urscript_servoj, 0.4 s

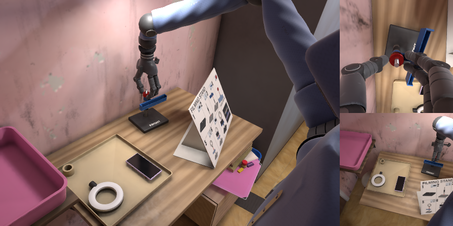R joints 127 30 -147 87 -55 33 -38, 875 -360 168, 0 0 -100, -100 0 0, 36, tips 0 -30 177, 15 28 178, -15 28 178. Torso joints 618. Base. Camera 120 462 851, 48 -66 -58, -77 -63 8
servoj([2.2198, 0.5233, -2.5617, 1.5255, -0.9658, 0.5736, -0.6705])
rq_move(195)
set_thumb([0.000, -0.030, 0.177])
set_index([0.015, 0.028, 0.178])
set_middle([-0.015, 0.028, 0.178])
set_torso([0.618])
set_base([0.000, 0.000, 0.0000])

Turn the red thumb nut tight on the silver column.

servoj([2.2208, 0.5190, -2.5637, 1.5246, -0.9649, 0.5787, -1.4495])
set_base([0.000, 0.000, -0.0001])
